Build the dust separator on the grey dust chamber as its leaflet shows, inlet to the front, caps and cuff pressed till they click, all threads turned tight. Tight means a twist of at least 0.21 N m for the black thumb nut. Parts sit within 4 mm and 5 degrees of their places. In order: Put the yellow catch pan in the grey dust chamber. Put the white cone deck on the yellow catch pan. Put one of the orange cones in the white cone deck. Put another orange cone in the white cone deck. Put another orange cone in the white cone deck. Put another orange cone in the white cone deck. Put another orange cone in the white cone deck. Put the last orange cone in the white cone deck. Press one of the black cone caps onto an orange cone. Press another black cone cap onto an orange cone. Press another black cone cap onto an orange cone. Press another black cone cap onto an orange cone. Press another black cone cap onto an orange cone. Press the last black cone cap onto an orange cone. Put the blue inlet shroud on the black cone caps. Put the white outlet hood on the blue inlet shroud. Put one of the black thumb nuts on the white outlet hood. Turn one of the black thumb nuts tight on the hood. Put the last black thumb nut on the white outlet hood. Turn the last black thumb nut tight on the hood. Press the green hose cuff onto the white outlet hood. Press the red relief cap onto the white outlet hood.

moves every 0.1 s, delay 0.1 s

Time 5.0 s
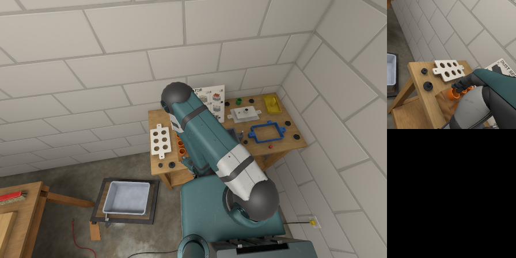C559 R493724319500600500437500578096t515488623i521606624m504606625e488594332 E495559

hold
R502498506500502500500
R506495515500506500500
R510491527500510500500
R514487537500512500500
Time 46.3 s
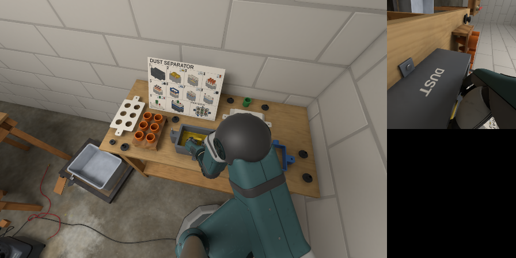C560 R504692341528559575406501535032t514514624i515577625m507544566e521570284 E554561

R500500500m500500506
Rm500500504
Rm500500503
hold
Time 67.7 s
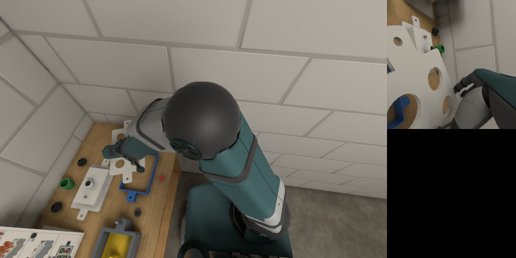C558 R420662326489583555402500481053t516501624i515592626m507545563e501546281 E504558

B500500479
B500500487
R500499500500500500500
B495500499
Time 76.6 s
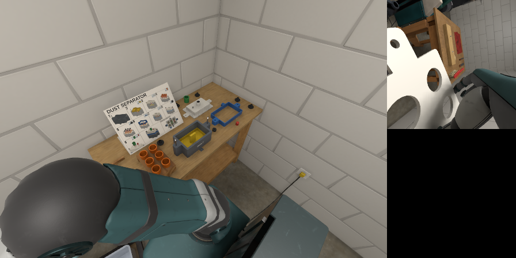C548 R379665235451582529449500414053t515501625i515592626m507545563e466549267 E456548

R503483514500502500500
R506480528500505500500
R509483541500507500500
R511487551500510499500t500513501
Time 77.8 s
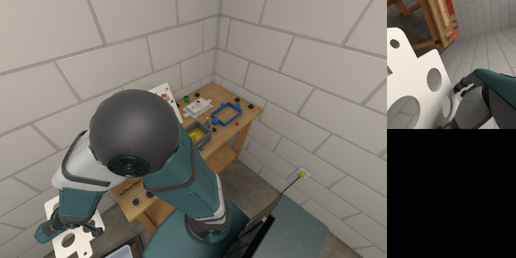C548 R391655288467583544419500441053t515501625i515592626m507545563e483539284 E456548

R515501560500515500500
R517500559501515500500
R519500559501515499500
R521500558500515499500t501514500
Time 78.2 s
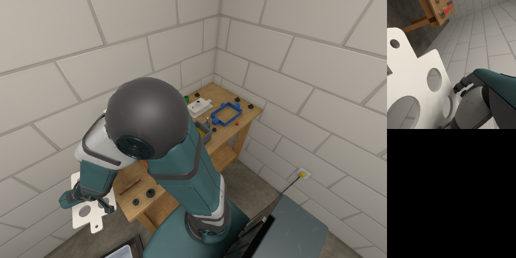C548 R398655310477584550409499458053t515501625i515592626m507545563e486538289 E456548

R523501558500516499500
R526501557500516499500
R528500555501515500500
R530500554501515500500
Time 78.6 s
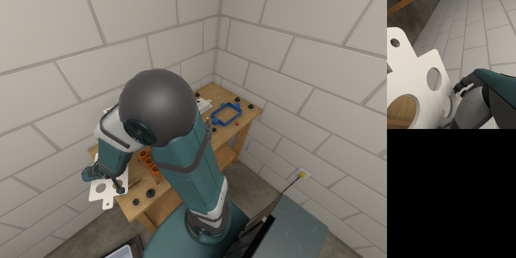C548 R408656332489584552402500479053t516501625i515592626m507545563e488538293 E456548

R532500553501516499500
R535501552500516499500
R536500551500516499500
R538500549500516499500
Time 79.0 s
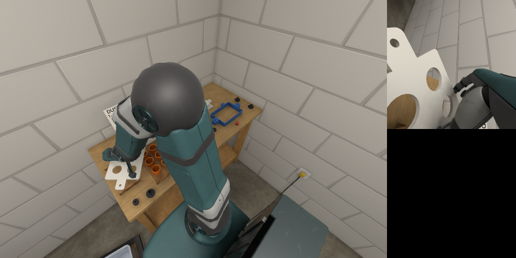C548 R421656352500585553400500501053t516501625i515592626m507545563e491538297 E456548

R540500548501515499500
R542501546501515500500
R544500545500516500500
R545500543500516499500
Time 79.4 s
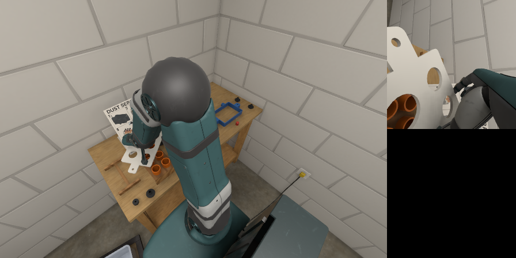C548 R436657370512585552402500522053t516501625i515592626m507545563e493538301 E456548

R546501542500515499500
R547501541500515499500
R548501540500515500500t498514501
R548502540500515500500
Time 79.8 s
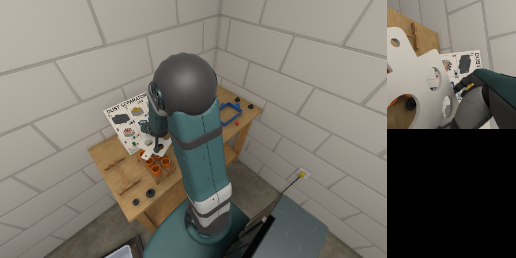C548 R455657386523585547409500542053t516501625i515592626m507545563e496539306 E456548

R548503540500514500500
R548504540500514499500
R548505539500514499500
R548508538500513500500
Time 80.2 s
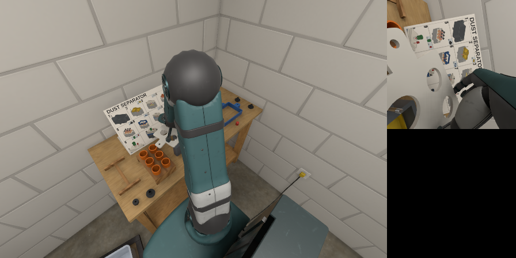C548 R473658402531586541420501560053t515501625i515592626m507545563e499541314 E456548

R546511537500512500500
R541517533500510499500
R534522526500508499500
R521523515t501513500
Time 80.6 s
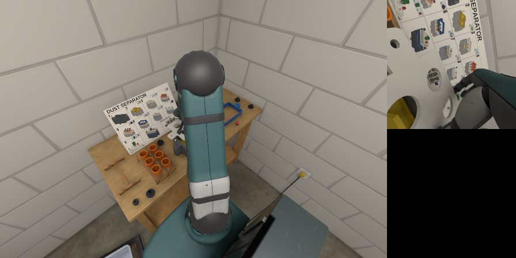C548 R490664415537586535430501572053t515501625i515592626m507545563e502545325 E456548

R509519507
R503511501
R501504500501500500500
hold
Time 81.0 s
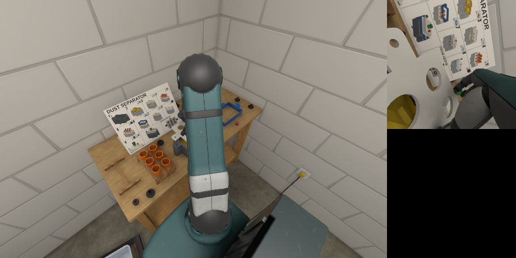C548 R494671418538586534432501573053t516501624i515592626m507545563e503550333 E456548

hold
R500502500499501500500
R500505499499501501500
R501504499499501501500
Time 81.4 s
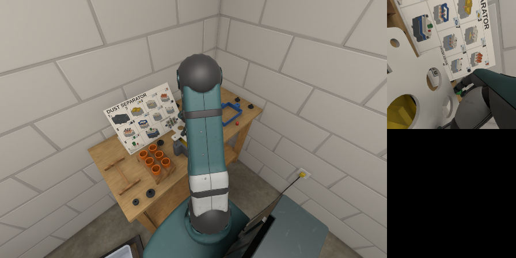C548 R494672418538586534432501574053t516501624i515592626m507545563e503550333 E456548

hold
hold
hold
R500502500
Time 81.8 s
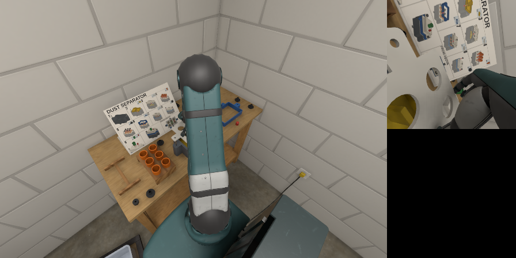C548 R494673418538586533433501574053t516501624i515592626m507545563e503551334 E456548

R500504500
R500506500
R500506500t499514501
hold
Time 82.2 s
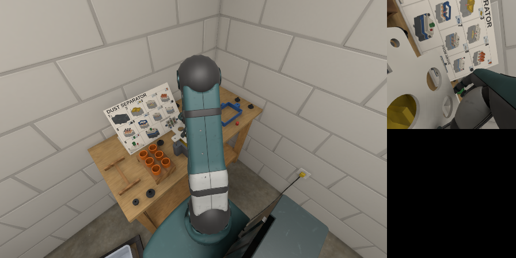C548 R494675418538586533433501574053t516501624i515592626m507545563e502552335 E456548

hold
hold
R500502500
R500505500
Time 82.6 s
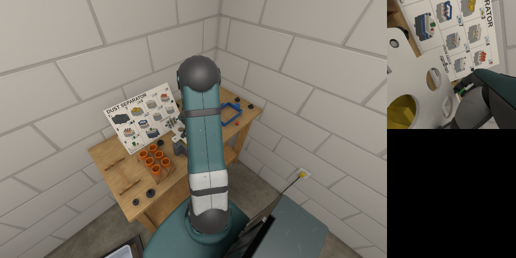C548 R494675418538586533433501574053t516501625i515592626m507545563e502552336 E456548

R500506500
R500505500
hold
hold
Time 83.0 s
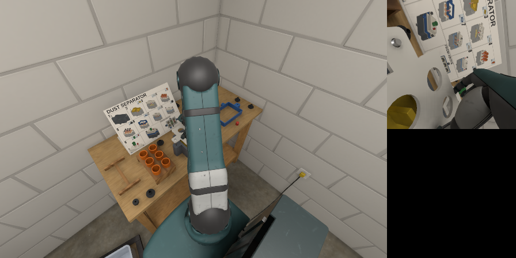C548 R494678418538586533433501574053t516501625i515592626m507545563e502554337 E456548

hold
R500501500
R500503500
R501504500
R502503499
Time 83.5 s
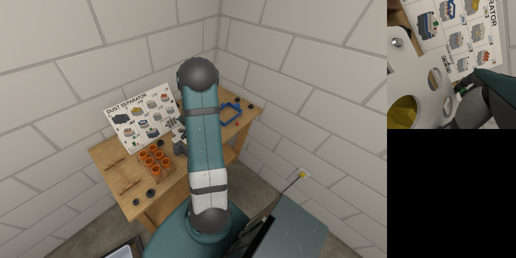C548 R494679418538586533433501574053t515501625i515592626m507545563e502554338 E456548

R501503499
R499503499
R500503500499500500500
R501503501
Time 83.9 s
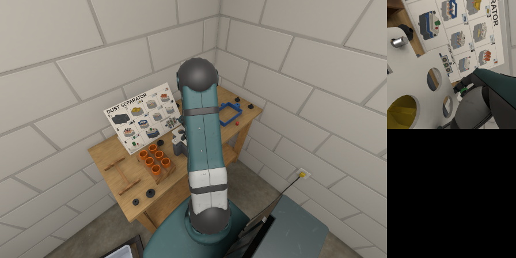C548 R493680417538586533433501574053t515501625i515592626m507545563e502555339 E456548

R501503501
R500502500
R500501499
hold
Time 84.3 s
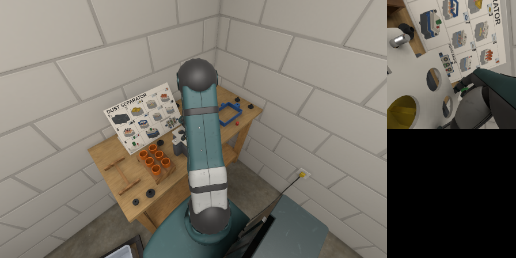C548 R494681418538587533433501574053t515501625i515592626m507545563e502556340 E456548

hold
hold
R500507500
R500513500
R501516500
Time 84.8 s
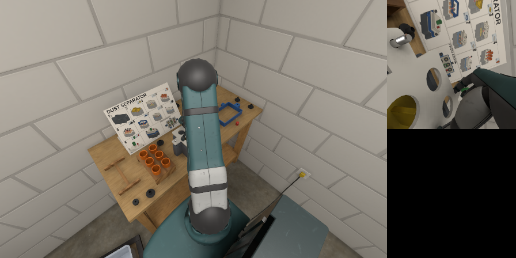C548 R494682418538587533433501574053t515501625i515592626m507545563e501557341 E456548

R501515500
R500513499
R500509500
R500504500
